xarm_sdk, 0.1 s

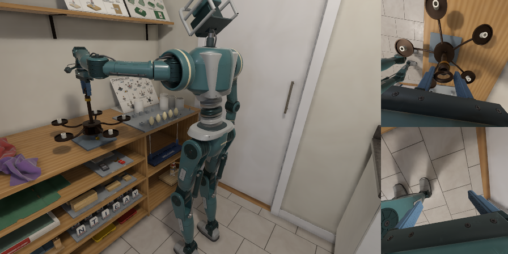R 83 -329 482, 0 0 -100, 0 -100 0, 110. L 551 410 1104, 0 0 -100, 100 1 0, 46. Base. Camera -626 871 1421, 60 -69 -41, -74 -67 5
right.set_servo_cartesian([82.9, -328.9, 481.9, 179.9, -0.2, 0.2])
right.set_gripper_position(850)
left.set_servo_cartesian([551.2, 409.9, 1103.7, 179.9, 0.3, 90.6])
left.set_gripper_position(353)
base.move(0.0, 0.0, 0.0)

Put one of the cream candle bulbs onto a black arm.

right.set_servo_cartesian([82.7, -329.3, 482.0, 179.8, -0.2, 0.2])
left.set_servo_cartesian([551.1, 409.9, 1103.7, 179.9, 0.3, 115.6])
